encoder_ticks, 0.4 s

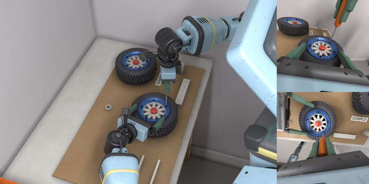R joints 103 19 -82 83 -93 97 -154, 513 -69 189, 0 1 -100, 62 -78 0, 22. L joints 66 31 -66 78 -51 43 -79, 537 15 98, 10 -96 -27, -99 -10 0, 110. Torso joints 487. Base. Camera 43 627 1078, 45 -51 -74, -78 -63 -4
3216,2264,1115,2997,993,3147,291,22,2803,2398,1302,2940,1473,2538,1147,110,487,0,0,2048

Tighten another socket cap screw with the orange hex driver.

3206,2262,1119,2996,980,3146,690,13,2805,2396,1296,2935,1469,2540,1152,110,487,0,0,2048
